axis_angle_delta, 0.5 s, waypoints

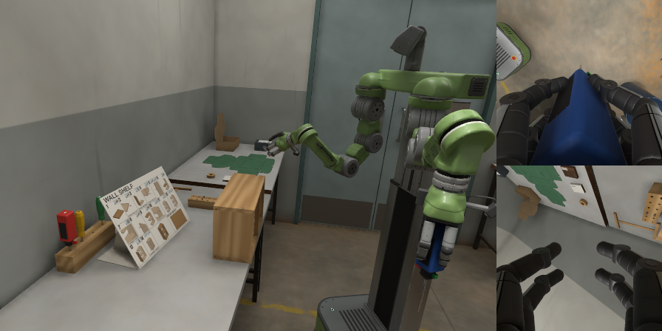R 514 -291 370, 41 -81 -41, 61 58 -54, 40, tips 19 -28 146, 18 28 147, -18 28 147, -18 -28 147. L 411 700 395, 0 -2 -100, 62 78 -1, 19, tips 23 16 144, 18 -19 145, -18 -14 144, -18 16 144. Base. Camera 899 1207 755, -17 -94 -30, -98 17 5

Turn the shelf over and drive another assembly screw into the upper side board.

right position: -0.8 5.8 -4.3; rotation: -0.38 -0.69 0.62 7.9
left position: -0.1 0.1 0.1; gripper: 0.4; thumb: -0.4 -3.1 -1.9; index: -0.3 4.7 -3.2; middle: -0.3 4.3 -3.4; ring: -0.3 -4.4 -3.1
base: 0.0 0.0 0.0
